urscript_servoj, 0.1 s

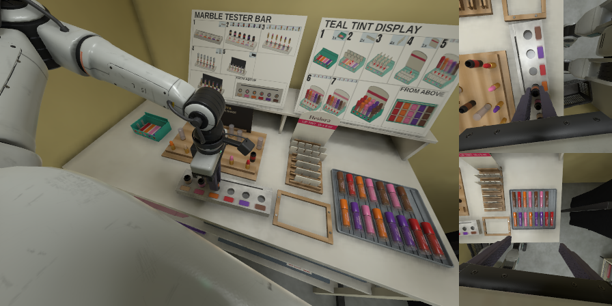R joints 124 58 -99 100 -68 107 -136, 420 -310 1132, 0 0 -100, 0 -100 0, 128. L joints 113 49 -121 131 -87 70 1, 334 190 913, 0 0 -100, -97 -23 0, 20. Torso joints 371. Base. Head 28 49. Camera 139 37 1336, 57 31 -76, 47 -88 0
servoj([2.1708, 1.0107, -1.7205, 1.7403, -1.1904, 1.8689, -2.3775]) # right
rq_move(0) # right
servoj([1.9726, 0.8476, -2.1089, 2.2835, -1.5136, 1.2281, 0.0178]) # left
rq_move(214) # left
set_torso([0.371])
set_base([0.000, 0.000, 0.0000])
set_head([0.4893, 0.8620])

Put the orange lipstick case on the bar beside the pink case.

servoj([1.9630, 0.8436, -2.1198, 2.2822, -1.5298, 1.2170, 0.0236]) # left
rq_move(230) # left
